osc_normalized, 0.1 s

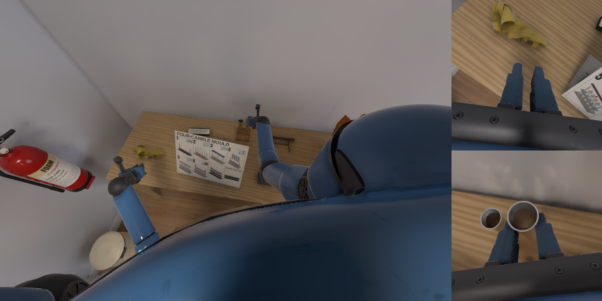R 670 -436 940, 70 -12 -71, -17 -99 0, 27. L 550 276 1013, 70 -6 -71, -8 -100 0, 16. Base. Camera 92 -25 1739, 46 -18 -87, -37 -93 0

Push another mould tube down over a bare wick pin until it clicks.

[0.000, 0.001, 0.006, 0.000, 0.000, 0.000, 1.00, 0.000, 0.000, 0.000, 0.000, 0.000, 0.000, 0.67, 0.000, 0.000, 0.000]
